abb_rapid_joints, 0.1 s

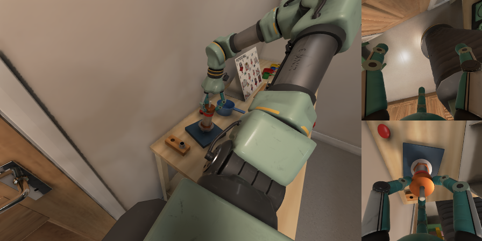R joints 18 130 -48 109 -75 69 14, 227 -593 178, 0 0 -100, -68 73 0, 48, tips 0 -32 146, 29 17 146, -27 16 146. L joints 159 18 -142 141 149 -48 171, 283 136 222, 0 0 -100, 0 -100 0, 142, tips 0 82 147, 71 -41 147, -71 -41 147. Torso joints 309. Base. Head -59 41. Camera 67 -74 552, 39 -64 -66, -85 -52 0
T_ROB_R: MoveAbsJ [17.9,130.2,-48.3,109.4,-75.4,68.5,14.3], vmax, fine, tool0;
T_ROB_R: g_MoveTo 48.3;
T_ROB_R: Set_thumb [0.0,-31.9,146.3];
T_ROB_R: Set_index [28.7,16.7,146.1];
T_ROB_R: Set_middle [-27.1,15.7,145.9];
T_ROB_L: MoveAbsJ [159.3,18.4,-142.4,141.3,149.1,-47.6,170.6], vmax, fine, tool0;
T_ROB_L: g_MoveTo 142.1;
T_ROB_L: Set_thumb [0.0,82.0,146.6];
T_ROB_L: Set_index [71.1,-41.1,146.5];
T_ROB_L: Set_middle [-71.1,-41.0,146.5];
Set_torso [308.7];
Set_base [0.0,0.0,0.0];
Set_head [-58.6,41.0];

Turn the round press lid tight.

T_ROB_R: MoveAbsJ [14.4,132.0,-48.5,109.4,-71.4,65.1,51.0], vmax, fine, tool0;
T_ROB_R: g_MoveTo 33.3;
T_ROB_R: Set_thumb [0.0,-15.0,140.6];
T_ROB_R: Set_index [6.9,4.4,137.3];
T_ROB_R: Set_middle [-8.3,4.1,137.9];
T_ROB_L: MoveAbsJ [159.2,18.3,-142.5,141.3,149.0,-47.5,170.6], vmax, fine, tool0;
Set_base [-0.1,0.1,0.0];
